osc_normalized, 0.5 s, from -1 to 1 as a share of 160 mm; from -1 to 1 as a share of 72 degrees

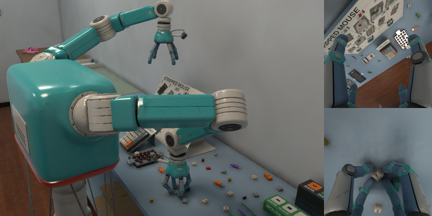R 319 -237 15, 1 0 -100, 95 -30 1, 29, tips 0 -21 123, 21 0 123, 0 21 123, -21 0 123. L 513 127 406, 0 0 -100, 0 -100 0, 126, tips 0 73 123, 73 0 123, 0 -73 123, -73 0 123. Base. Camera -262 -961 702, 54 76 -37, 82 -57 1

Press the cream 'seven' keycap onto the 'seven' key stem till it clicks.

[-0.005, -0.002, -0.005, 0.000, 0.000, 0.000, 0.70, 0.000, 0.029, 0.001, -0.029, 0.000, 0.000, 0.000, -0.029, 0.000, 0.029, 0.000, 0.000, 0.000, 0.000, 0.000, 0.000, 0.000, 0.000, -1.00, 0.000, 0.000, 0.000, 0.000, 0.000, 0.000, 0.000, 0.000, 0.000, 0.000, 0.000, 0.000, 0.000, 0.000, 0.000]
